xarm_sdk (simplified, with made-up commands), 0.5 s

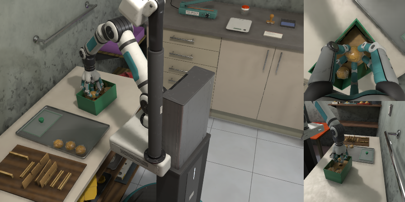R 585 -122 108, -9 9 -99, 99 -6 -10, 42, tips 0 -29 147, 27 -9 146, 18 24 147, -17 23 146, -27 -9 146. Base. Camera -548 920 1223, 45 -65 -62, -82 -57 0
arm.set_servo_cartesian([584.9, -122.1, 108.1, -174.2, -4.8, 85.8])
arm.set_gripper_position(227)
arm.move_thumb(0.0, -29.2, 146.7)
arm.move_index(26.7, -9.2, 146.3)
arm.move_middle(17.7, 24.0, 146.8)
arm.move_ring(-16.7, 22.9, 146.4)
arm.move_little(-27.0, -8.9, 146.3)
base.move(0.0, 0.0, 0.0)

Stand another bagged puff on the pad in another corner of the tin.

arm.set_servo_cartesian([584.6, -122.0, 84.1, -174.3, -5.0, 86.2])
arm.set_gripper_position(147)
arm.move_thumb(0.0, -25.2, 144.7)
arm.move_index(24.8, -8.8, 145.7)
arm.move_middle(13.7, 21.0, 144.8)
arm.move_ring(-15.3, 20.9, 145.3)
arm.move_little(-23.2, -7.1, 145.4)
base.move(-0.1, -0.1, 0.0)
